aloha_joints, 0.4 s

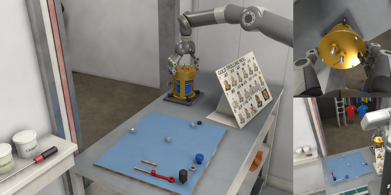R joints 22 69 11 34 -38 86 -90, 808 -265 982, 7 -7 -100, 64 77 0, 133, tips 0 -79 176, 30 71 178, 0 77 179, -30 71 178. Torso joints 819. Base. Camera 105 1147 1522, 52 -75 -41, -83 -55 -4
[0.382, 1.209, 0.188, 0.590, -0.661, 1.499, -1.576, 0.87, 0.000, -0.079, 0.176, 0.030, 0.071, 0.178, 0.000, 0.077, 0.179, -0.030, 0.071, 0.178, 0.819, 0.000, 0.000, 0.000]

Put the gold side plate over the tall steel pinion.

[0.383, 1.211, 0.188, 0.589, -0.659, 1.496, -1.575, 0.95, 0.000, -0.086, 0.176, 0.030, 0.080, 0.178, 0.000, 0.084, 0.179, -0.030, 0.080, 0.178, 0.819, 0.000, 0.000, 0.000]
